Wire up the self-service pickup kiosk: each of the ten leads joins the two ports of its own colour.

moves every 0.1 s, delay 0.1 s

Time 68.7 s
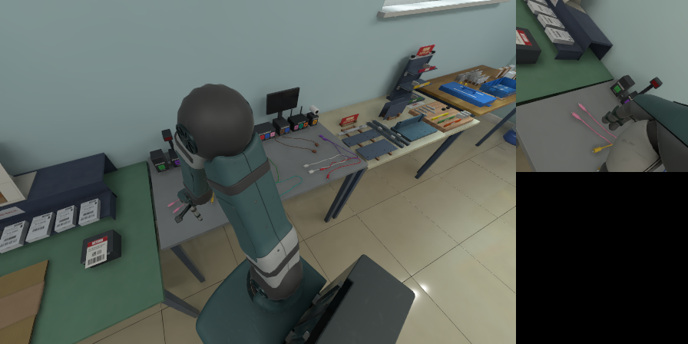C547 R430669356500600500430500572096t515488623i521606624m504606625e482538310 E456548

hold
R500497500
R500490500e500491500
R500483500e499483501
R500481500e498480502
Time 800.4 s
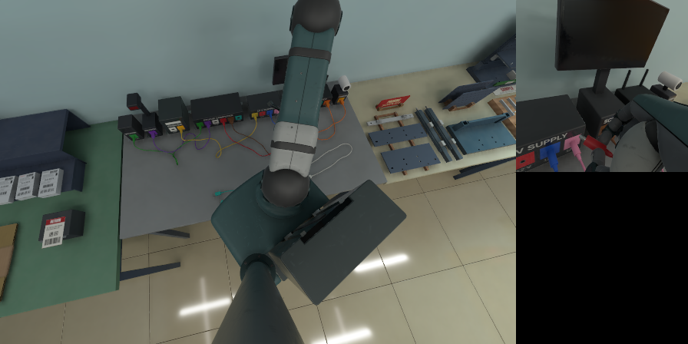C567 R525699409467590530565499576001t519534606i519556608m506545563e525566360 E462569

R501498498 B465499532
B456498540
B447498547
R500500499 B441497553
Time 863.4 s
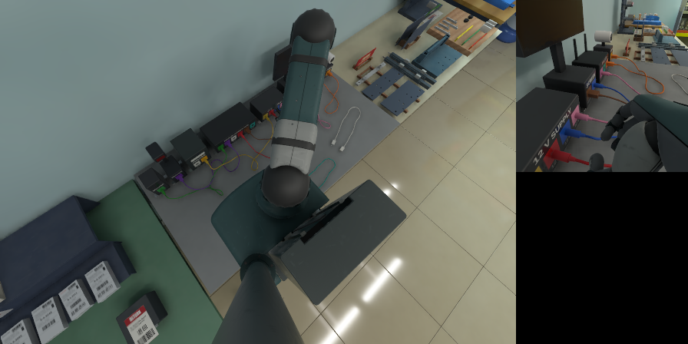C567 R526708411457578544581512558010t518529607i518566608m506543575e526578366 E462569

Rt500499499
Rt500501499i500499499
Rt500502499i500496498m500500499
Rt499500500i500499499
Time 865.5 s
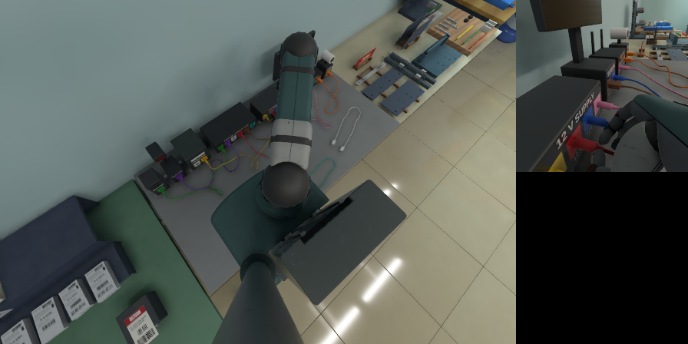C567 R519720419455574549577505563002t518534607i518559608m506544574e522594373 E462569

Ri501495499
Rt500500499i500499499
Rt501507496i501494496m500500498
Rt501511495i502491495m500500497
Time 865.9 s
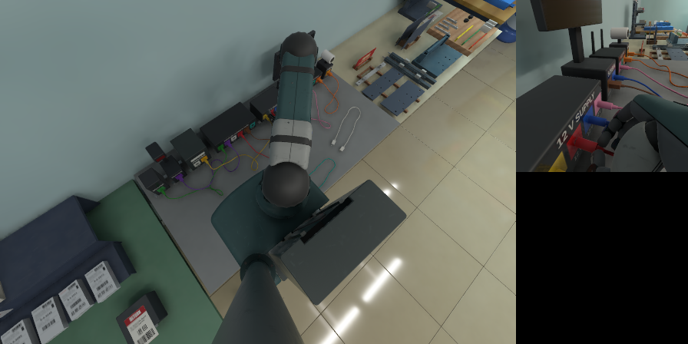C567 R519720419454574549577505563001t518533607i519555608m506544574e522594373 E462569

Rt501512494i502490494m500500497
Rm500500497
Rm500500497
Rt502513493i501489493m500500497
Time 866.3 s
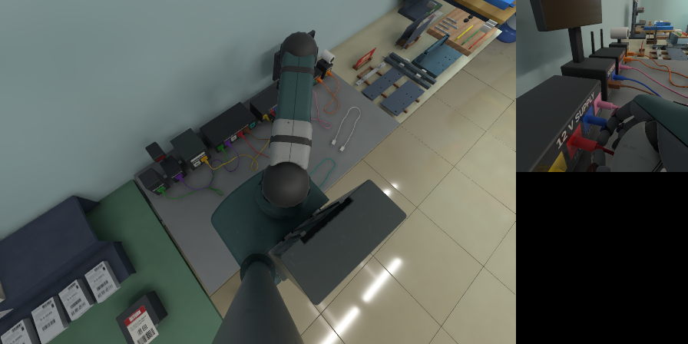C567 R519720419454574549577506563000t518534607i520555608m506544571e522594373 E462569

Rt502514492i501487492m500500497
Rt502513493i502489493m500500497
Rt501507497i501494497m500500497
Rt501505498i501496498m500500497
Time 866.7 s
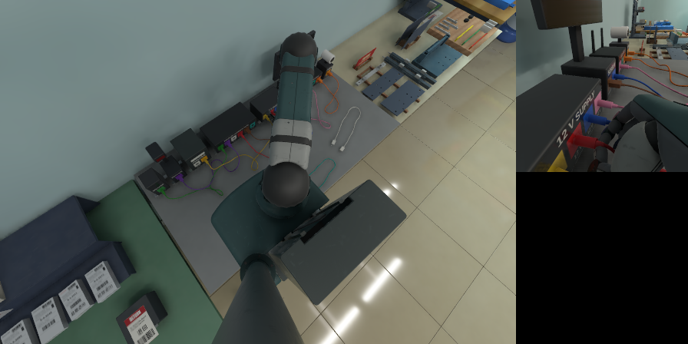C567 R519721418454574549577506563000t517539605i519551606m506544567e522594372 E462569

Rm500500497
Rt502507497i501494497m500500497
Rt502509496i501492496
Rt502510495i502491495
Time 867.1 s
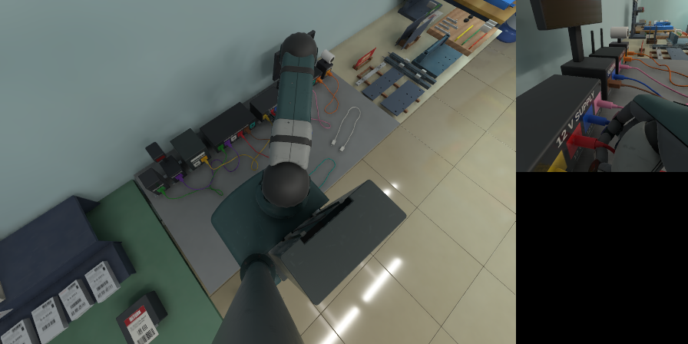C567 R519720419454574549577506563000t517539606i519551607m507545563e522594373 E462569

Rt502512493i502489493
R498498503t503513492i502488492
R496499505500499500500i503488492
R494499508500498499500t504513492
R493499510
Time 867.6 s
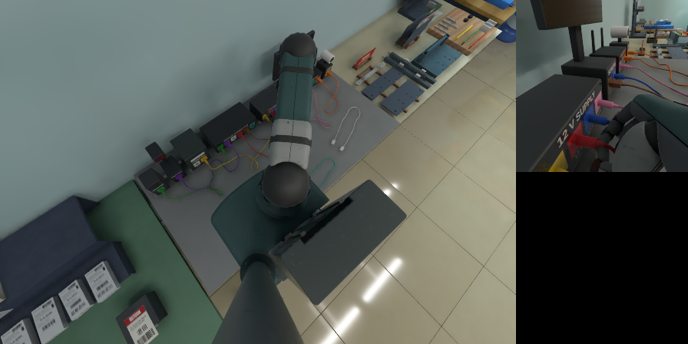C567 R517721419454574549577506564000t516541605i519550607m507545562e521594373 E462569

R493499511501498499500i503487492
R493499511
hold
hold
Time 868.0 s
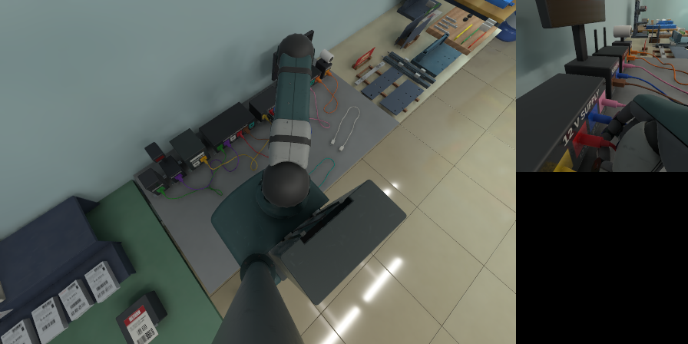C567 R515721420453573549576506565000t515542606i519551607m506545561e519595373 E462569

Rt504513491i503486490
R502495504
Rt504510493i503489492m500500503
R501497502500500499500t503500499i500500497m500499504
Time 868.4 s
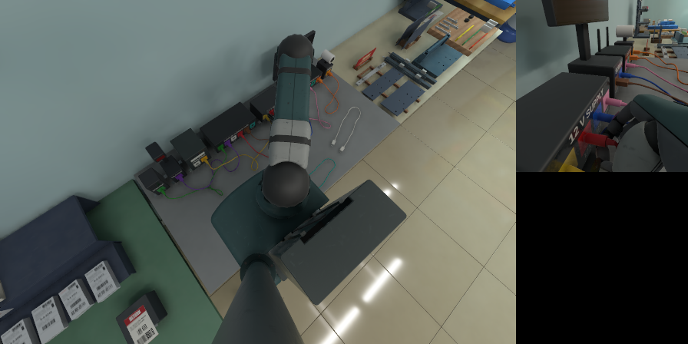C567 R515722421453574549576506565000t515542606i519551608m506545561e520595373 E462569

R503497501t503492501i499509500m500499508
R504496499t502490500i498512500m500499512
R504496499499500499500t501491500i498511500m500500512
R503496499t501492500i499509500m500501510
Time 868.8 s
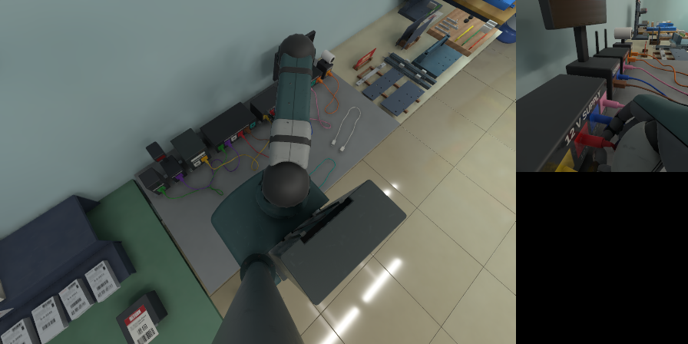C567 R517721420454574549576505565000t517537606i518557607m506543566e521595373 E462569

R503495499499501500500t501493501i499507501m500502508
R502495498t501493501i499506501m500502506
R503493496m500501502
R504490495500501500500t500501500m500500498
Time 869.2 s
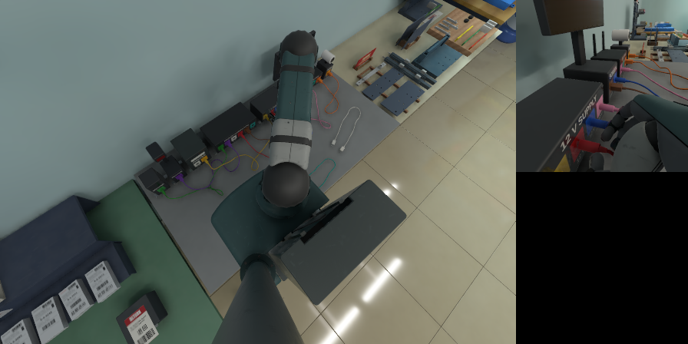C567 R518719419454574549577505564012t518528606i517566607m506544578e522592372 E462569

R503492496t499503500i500498500
R501496498i500496500
Rm500499498
Rt500501500i500497500
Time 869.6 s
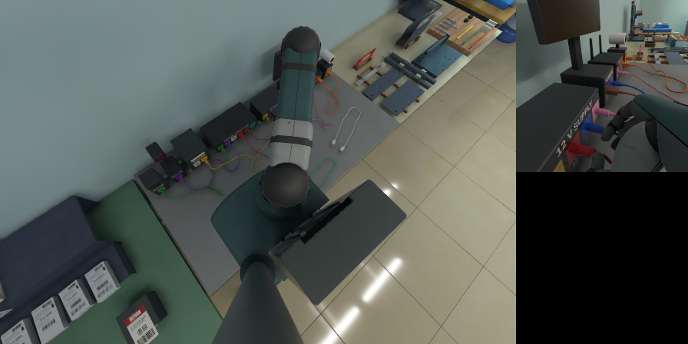C567 R519716418455574550577505563010t518530606i517565608m506544576e522590372 E462569

Rt500499500m500500499
R500501500t500500499i500498499
R500502501t500499500i500499500
R499504501t500502499i500497499
R499504501t501507497i501493497m500500497
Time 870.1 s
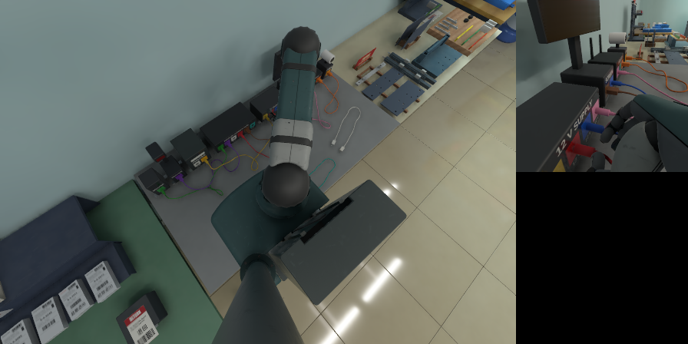C567 R519716418455574550577505563007t517531606i518562607m506543574e522590372 E462569

R499505501t500501500i500499500m500500501
R499505501t500503499i500497499m500500499
R499505501t500498502i500503502m500500502
R499503501i500502501
